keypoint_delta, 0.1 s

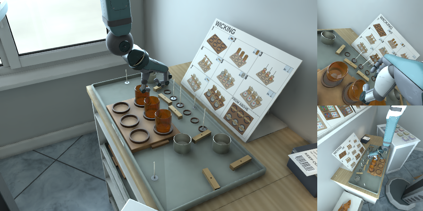R -9 505 794, 3 100 2, 89 -4 46, 25, tips 16 17 108, 17 71 108, 6 44 74. Camera 627, 0 58 81, 100 0 0

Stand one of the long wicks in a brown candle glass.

R511498509514500507490500495t502510498i501491500m500499500
